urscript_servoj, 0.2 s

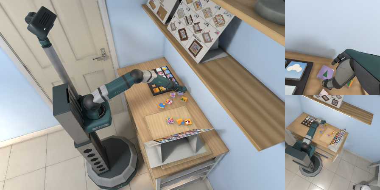R joints -4 68 66 4 36, 808 90 44, 14 37 -92, 91 -41 -2, 37, tips 15 11 124, 16 83 125, 6 44 74. Torso joints 677. Base. Camera 178 -784 1227, 19 62 -76, 93 -35 -6
servoj([-0.0772, 1.1913, 1.1474, 0.0731, 0.6363])
rq_move(155)
set_thumb([0.015, 0.011, 0.124])
set_index([0.016, 0.083, 0.125])
set_middle([0.006, 0.044, 0.074])
set_torso([0.677])
set_base([0.000, 0.000, 0.0000])

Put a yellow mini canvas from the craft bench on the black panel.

servoj([-0.0879, 1.2220, 1.1122, 0.0544, 0.6347])
set_middle([0.006, 0.044, 0.075])
set_base([0.000, 0.000, -0.0004])
